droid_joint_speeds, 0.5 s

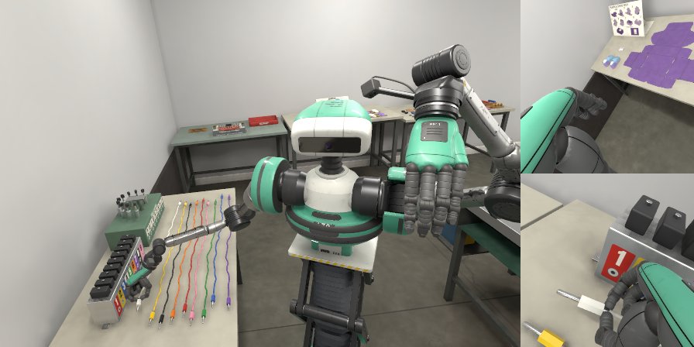R joints -22 36 45 79 54 -47 13, 301 -680 865, 28 21 -94, 59 -81 0, 0, tips 18 37 106, 19 54 108, 6 45 62, -10 43 56, -22 42 51. L joints 128 45 -65 87 88 -115 41, 407 222 1500, 0 0 -100, -100 0 0, 96, tips 15 12 123, 21 -106 124, 4 -106 125, -13 -107 122, -28 -104 102. Torso joints 372. Base. Camera 887 200 1766, -81 -42 -40, -42 90 -9

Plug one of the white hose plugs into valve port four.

[0.01, -0.17, 0.13, 0.41, -0.68, -0.30, 0.92, 1.00, 0.000, 0.006, -0.005, 0.001, -0.006, -0.005, 0.000, 0.000, 0.000, 0.000, 0.000, 0.000, 0.000, 0.000, 0.000, 0.00, 0.00, 0.00, 0.00, 0.00, 0.00, 0.00, 0.00, 0.000, 0.000, 0.000, 0.000, 0.000, 0.000, 0.000, 0.000, 0.000, 0.000, 0.000, 0.000, 0.000, 0.000, 0.000, 0.000, 0.000, 0.000, 0.000]
